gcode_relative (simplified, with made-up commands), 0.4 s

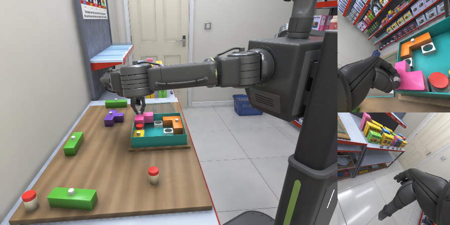R 417 -336 242, 0 0 -100, 100 0 0, 81, tips 13 -10 103, 18 89 104, 3 90 105, -11 90 102, -24 88 86. L 494 380 100, -1 -6 -100, -11 99 -6, 6, tips 12 -29 104, 20 -48 106, 5 -48 105, -9 -36 47, -18 -35 43. Base. Camera -367 704 490, 80 -45 -40, -49 -87 -2

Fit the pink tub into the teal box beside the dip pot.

T2 G91 G1 X-0.6 Y0.5 Z-10.4 A0.0 B0.0 C0.0 S0.0
